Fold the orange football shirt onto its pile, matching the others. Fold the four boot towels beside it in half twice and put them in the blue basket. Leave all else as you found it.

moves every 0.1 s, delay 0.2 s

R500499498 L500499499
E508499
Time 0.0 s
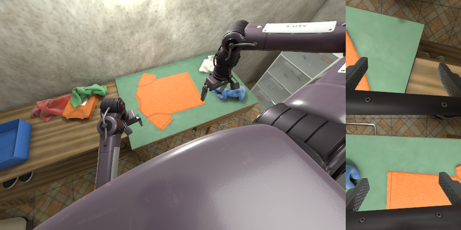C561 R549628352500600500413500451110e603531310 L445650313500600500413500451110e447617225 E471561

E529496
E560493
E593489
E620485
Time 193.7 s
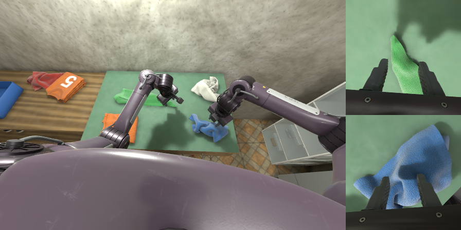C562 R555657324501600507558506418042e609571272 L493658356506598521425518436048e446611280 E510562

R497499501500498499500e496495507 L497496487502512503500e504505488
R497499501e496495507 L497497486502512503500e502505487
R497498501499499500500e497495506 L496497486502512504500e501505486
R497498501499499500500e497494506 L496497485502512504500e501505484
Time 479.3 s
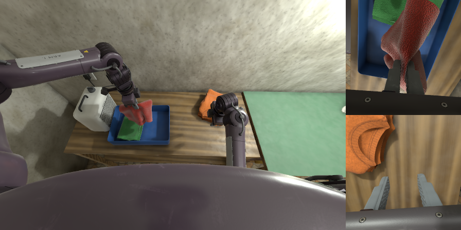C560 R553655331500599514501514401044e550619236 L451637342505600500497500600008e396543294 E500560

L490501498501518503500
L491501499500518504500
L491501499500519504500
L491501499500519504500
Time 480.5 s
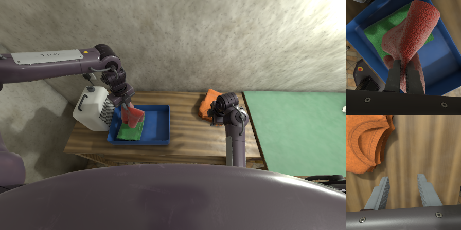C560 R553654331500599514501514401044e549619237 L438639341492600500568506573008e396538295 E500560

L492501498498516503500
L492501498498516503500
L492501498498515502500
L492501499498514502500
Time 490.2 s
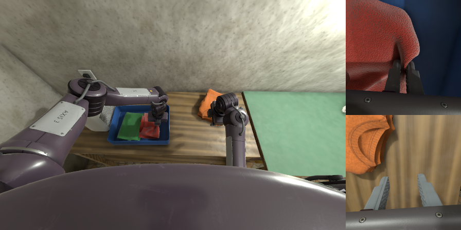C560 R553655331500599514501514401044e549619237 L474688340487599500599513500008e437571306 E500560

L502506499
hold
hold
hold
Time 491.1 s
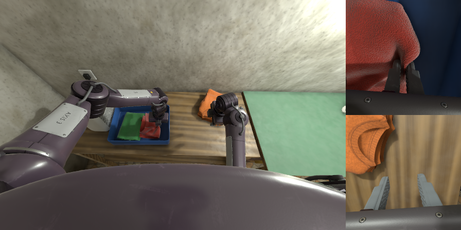C560 R553655332500599514501514401044e549619237 L475689341489599500599511499008e439573306 E500560

L504500499500500498520
L504500498
L503498498
L503493500
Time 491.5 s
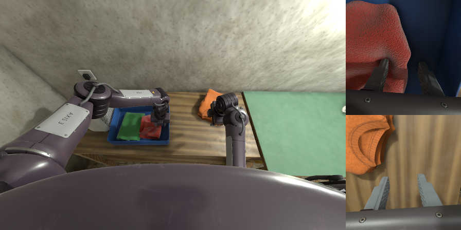C560 R552655331500599514501514401044e549619237 L478690340491600500600509499050e439573305 E500560

L501487502
L500484503e499488504
L499483503
L500483503
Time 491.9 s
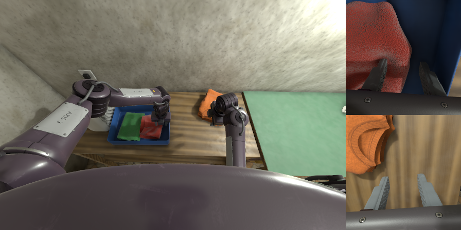C560 R553655331500599514501514401044e549619236 L479685341491600500600509499050e438570306 E500560

L499485502
L500490501
hold
hold
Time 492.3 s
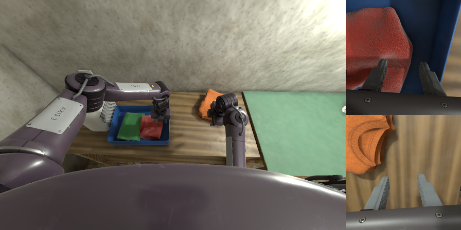C560 R553655331500599514501514401044e549619236 L479680342491600500600509499050e437566308 E500560

hold
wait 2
L498500499
hold
hold
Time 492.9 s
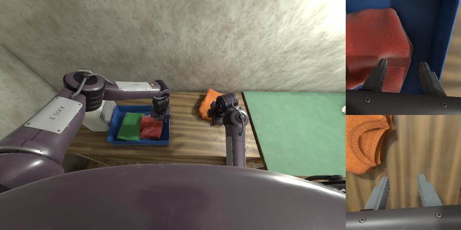C560 R553655331500599514501514401044e549619236 L479680342491600500600509499050e437566308 E500560

hold
R497499496500503501500 L500498500
R495499492501506501500 L500498501499500500500
R494499491501507502500 L499498501
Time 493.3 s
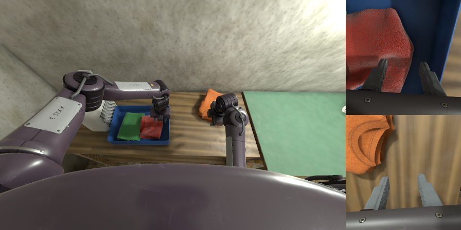C560 R552655330500599514497514401044e549619236 L479680343491600499600509499050e437566307 E500560

R494500490501508502500 L499498501500500501500
R492500490501509502500 L499498502
R491500489501510502500 L500498502499500501500
R490500490500510503500 L499498502
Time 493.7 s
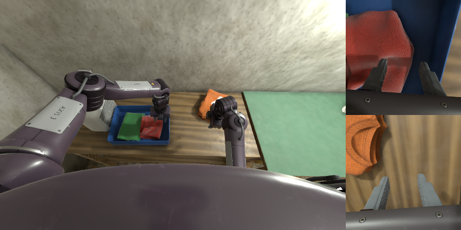C560 R549655327499599515486515402044e550619231 L479679344491600499600509499050e438566308 E500560

R489501490500510503500 L499498502
R487501490501511503500 L499498503499500500500
R486501490501512503500 L499498502
R485501490500512504500 L500498502499501501500
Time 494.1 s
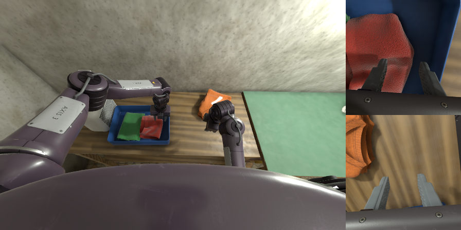C560 R544656323497599516470515406044e551618225 L479679345490599497599510499050e440566308 E500560

R486501491500512504500 L499497502
R491500495500507502500 L500498501
Re496500503 L499499500
R499500499500501500504
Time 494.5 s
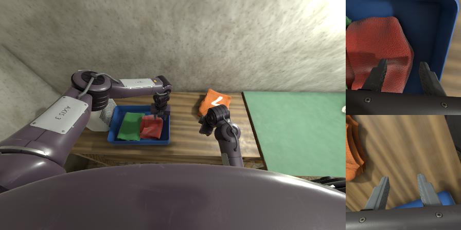C560 R539656320495598517455513412044e553618222 L479678347489599496599511498050e442566308 E500560

R494500497500504502500 L499499500
R487501494500509503500 L499498501499500501500
R482501493499513504500 L500497502
R481502493499514504500 L500497503499500501500
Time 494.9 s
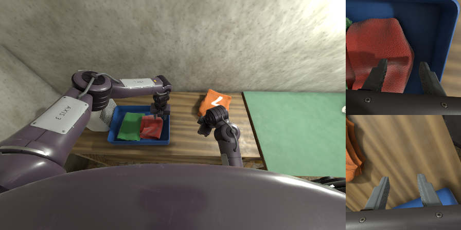C560 R536657319494598517448512415048e553618221 L479678347488599495599512498050e443566308 E500560

R479502495499514504500 L499497504
R479503496499514504500 L499498503499500501500
R477502498499514505500 L498498503
R475502499499514505500 L499497503499500501500
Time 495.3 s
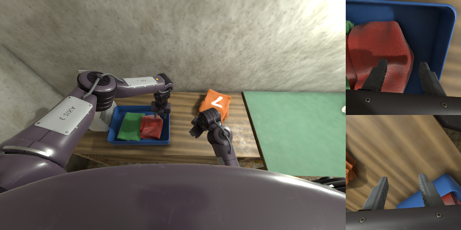C560 R526658317491598517428506430048e556618221 L478677349487599494599513498050e446566308 E500560

R473502501498514505500 L500497503
R472503503498514505500 L499498503499500500500
R470502504498513505500 L499498502499500501500
R470503504498513505500 L499497502499500501500
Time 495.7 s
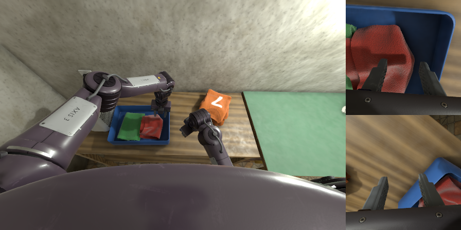C560 R514660318488598517415498447048e556618225 L478676351486599492599514498050e450567308 E500560

R471503504497513505500 L499497502499500501500
R471504504497513504500 L499497502
R472504504497512503500 L499498502499500501500
R474504504498512503500 L499498502
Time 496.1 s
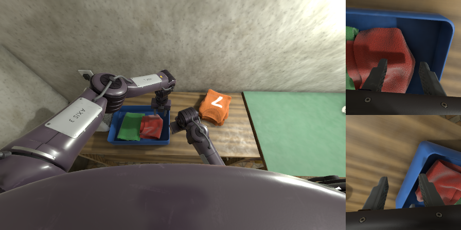C560 R501662320485598515406491466048e553619232 L478675353485598491599515497050e454567307 E500560

R476504504498511503500 L499497502
R479505503497510503500 L499497502499500501500
R480506502498509502500 L499497501
R482507502498509501500 L500497500
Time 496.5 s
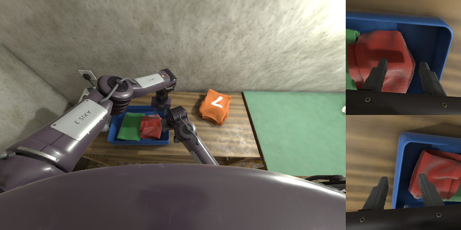C560 R491664322483598514403486482048e549619237 L478675355484598489599516497050e460569305 E500560

R484508502498508501500 L498497500
R485509501498507502500 L498498500499500501500e514505493
R487510500498506501500 L499498500e517506492
R490509501499505501500 L501496499e511505494
